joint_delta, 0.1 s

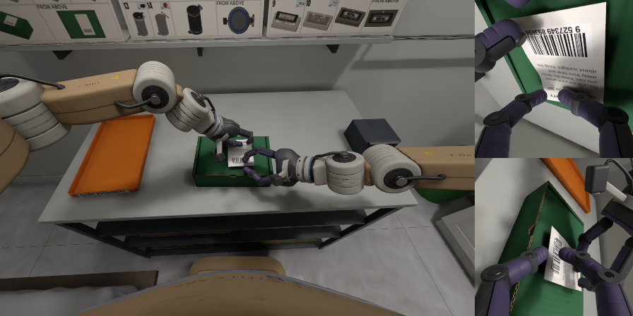R joints 73 44 -105 124 -4 -24 103, 382 -28 887, 40 79 -47, 65 12 75, 11, tips 0 -14 146, 0 13 146. L joints 84 15 -88 90 -52 -16 64, 473 -19 874, 32 -51 -80, 14 86 -50, 12, tips 0 13 144, 0 -16 146. Torso joints 452. Base. Head 0 54. Camera 96 -1 1312, 59 0 -81, 0 -100 0

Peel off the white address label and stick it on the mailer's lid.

R502559500510496547484501t500500500i500500500 L491500492490505499490531t500531507i500500500 B500500500 E501500
